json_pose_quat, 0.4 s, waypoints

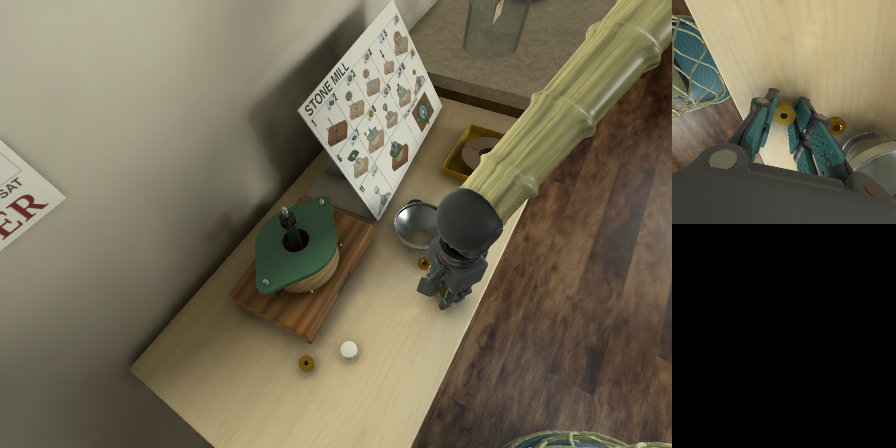R 587 -128 21, 0 0 -100, 87 -49 0, 24. Camera 526 183 675, 41 -41 -82, -80 -58 -12
{"arm": {"position": [0.587, -0.128, 0.021], "rotation": [0.002, 0.862, 0.507, 0.000], "gripper": 0.024}}

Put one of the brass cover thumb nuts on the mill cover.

{"arm": {"position": [0.588, -0.127, 0.035], "rotation": [0.002, 0.861, 0.509, 0.000], "gripper": 0.018}}
